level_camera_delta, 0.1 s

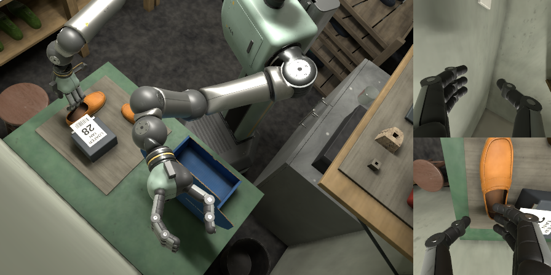R -333 1085 596, -10 98 -15, 85 0 -53, 43, tips 0 -31 145, 23 28 147, 0 30 147, -23 28 147. L 76 607 73, 39 -15 -91, 92 2 39, 55, tips 0 37 145, 23 -36 147, 0 -36 147, -23 -36 147. Base. Camera 1197, 16 90 40, 99 -17 0

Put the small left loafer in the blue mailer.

R502502497500497500499t500499500i500502500m500499500r500501500 L500500500500500500501t500500500i500500500m500500500r500500500
